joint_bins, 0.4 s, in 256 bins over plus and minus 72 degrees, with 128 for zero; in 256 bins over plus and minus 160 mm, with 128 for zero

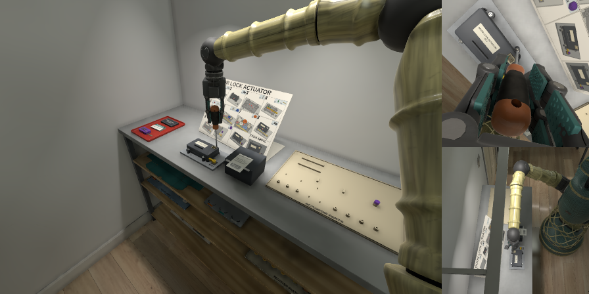R joints 136 22 44 85 -44 -76 52, 808 -112 186, 0 -1 -100, -22 -98 1, 30. Torso joints 482. Base. Camera 137 -16 490, 82 -14 -55, -17 -98 0

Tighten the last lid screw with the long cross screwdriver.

129 127 125 128 130 130 142 1 128 128 128 128
